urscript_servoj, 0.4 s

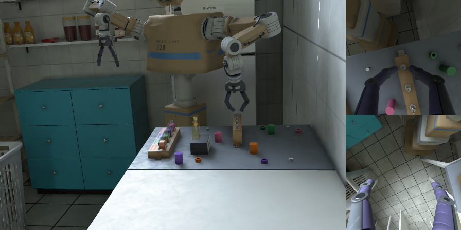R joints 132 42 -105 126 -83 32 82, 308 -268 307, 0 0 -100, 0 100 0, 126, tips 0 -74 146, 0 74 147. L joints 118 79 -137 120 -78 7 56, 192 449 105, -24 -8 -97, -32 95 0, 22, tips 0 19 146, 0 -19 146. Torso joints 564. Base. Camera 1704 1317 581, -74 -61 -27, -62 78 -7
servoj([2.2996, 0.7290, -1.8294, 2.1942, -1.4508, 0.5642, 1.4323]) # right
rq_move(0) # right
set_thumb([0.000, -0.074, 0.146]) # right
set_index([0.000, 0.074, 0.147]) # right
servoj([2.0607, 1.3806, -2.3948, 2.0872, -1.3633, 0.1211, 0.9734]) # left
rq_move(211) # left
set_thumb([0.000, 0.019, 0.146]) # left
set_index([0.000, -0.019, 0.146]) # left
set_torso([0.564])
set_base([0.000, 0.000, 0.0000])

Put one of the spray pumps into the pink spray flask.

servoj([2.2981, 0.7294, -1.8298, 2.1952, -1.4499, 0.5626, 1.4332]) # right
servoj([1.9175, 1.3685, -2.3149, 2.0492, -1.3189, 0.0874, 0.9541]) # left
rq_move(228) # left
set_thumb([0.000, 0.014, 0.146]) # left
set_index([0.000, -0.015, 0.146]) # left
set_base([0.000, 0.000, 0.0001])
